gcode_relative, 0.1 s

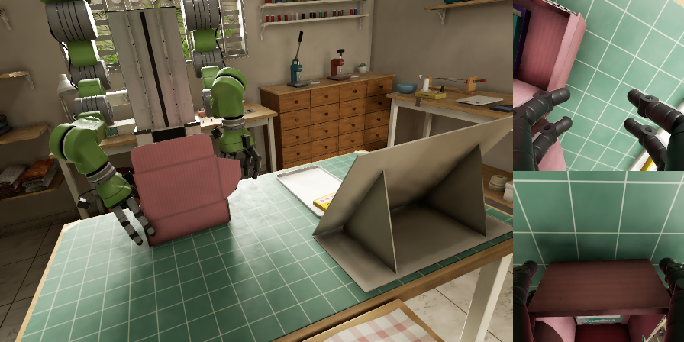R 493 -76 42, -5 34 -94, -99 -14 0, 126, tips 19 -74 147, 18 74 146, -18 79 144, -18 -76 145. L 466 200 94, 0 -1 -100, -51 86 -1, 62, tips 18 39 146, 18 -39 146, -18 -38 146, -18 39 146. Base. Camera 1206 88 453, -89 19 -41, 25 96 -9

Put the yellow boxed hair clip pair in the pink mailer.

T2 G91 G1 X9.8 Y25.4 Z-0.4 A-0.2 B0.2 C7.7 S62.0
